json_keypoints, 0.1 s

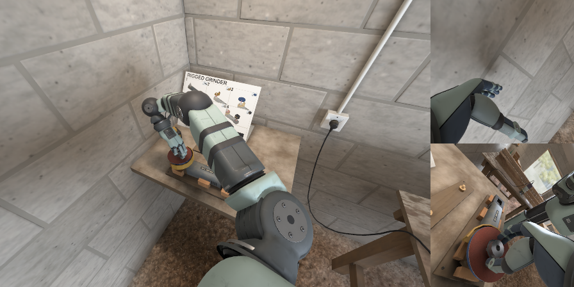R 475 -382 119, 0 0 -100, -98 20 0, 41, tips 13 13 105, 20 66 105, 5 67 105, -8 34 55. L 519 133 253, 5 4 -100, -100 -2 -5, 81, tips 13 11 103, 18 -89 104, 3 -90 105, -10 -90 102. Base. Head -58 45. Camera 99 -69 630, 38 -60 -70, -84 -54 0
{"right": {"points": [475.1, -381.8, 238.9, 504.8, -388.3, 118.9, 445.0, -375.9, 119.0], "thumb": [12.8, 12.7, 104.5], "index": [19.9, 66.0, 105.3], "middle": [5.0, 66.7, 105.4], "ring": [-8.3, 34.0, 55.4]}, "left": {"points": [513.5, 128.4, 373.2, 468.8, 132.2, 251.1, 569.2, 133.9, 255.8], "thumb": [12.8, 10.5, 103.2], "index": [17.7, -89.1, 104.2], "middle": [3.4, -89.6, 105.2], "ring": [-10.5, -90.0, 102.1]}, "base": [0.0, 0.0, 0.000], "head": [-1.005, 0.779]}

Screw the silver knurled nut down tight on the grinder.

{"right": {"points": [474.8, -382.4, 238.9, 504.3, -388.5, 118.8, 444.4, -377.7, 119.0], "thumb": [12.7, 12.9, 104.5], "index": [19.9, 65.8, 105.3], "middle": [4.5, 66.2, 105.3], "ring": [-8.3, 34.0, 55.5]}, "left": {"points": [513.1, 127.8, 373.5, 468.6, 131.7, 251.3, 569.0, 133.4, 256.2]}, "base": [-0.2, 0.1, 0.000]}
